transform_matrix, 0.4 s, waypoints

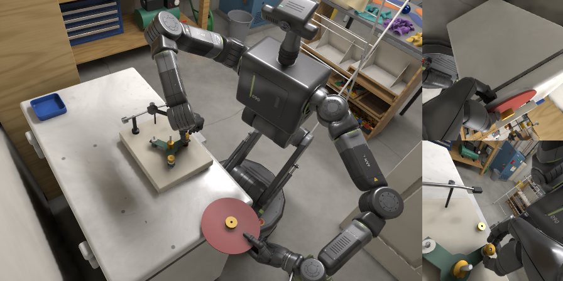R 384 -126 946, 0 0 -100, -90 -43 0, 27, tips 15 26 125, 24 68 126, 6 68 125, -10 40 66, -22 40 59. L 491 254 856, 4 -97 24, -1 24 97, 10, tips 15 -35 124, 24 -60 125, 6 -60 125, -10 -43 56, -22 -41 51. Base. Camera 914 362 1756, -54 -38 -75, -67 74 10
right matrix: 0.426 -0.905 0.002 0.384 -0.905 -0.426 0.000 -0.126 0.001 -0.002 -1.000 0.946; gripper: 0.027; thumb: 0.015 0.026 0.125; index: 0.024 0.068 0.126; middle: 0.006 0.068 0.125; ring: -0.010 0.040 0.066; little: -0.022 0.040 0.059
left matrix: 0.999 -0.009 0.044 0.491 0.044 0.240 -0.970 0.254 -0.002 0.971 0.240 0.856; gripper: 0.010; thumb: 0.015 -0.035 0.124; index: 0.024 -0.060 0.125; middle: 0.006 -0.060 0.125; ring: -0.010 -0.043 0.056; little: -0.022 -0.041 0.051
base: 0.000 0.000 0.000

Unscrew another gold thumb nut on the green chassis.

right matrix: -0.428 -0.904 0.005 0.383 -0.904 0.429 0.001 -0.126 -0.003 -0.004 -1.000 0.946; middle: 0.006 0.068 0.126; little: -0.021 0.040 0.058
left matrix: 0.999 -0.012 0.043 0.491 0.044 0.250 -0.967 0.253 0.001 0.968 0.250 0.858; gripper: 0.000; thumb: 0.022 -0.080 0.096; index: 0.017 -0.030 0.109; middle: 0.004 -0.034 0.110; ring: -0.010 -0.044 0.056; little: -0.021 -0.041 0.052
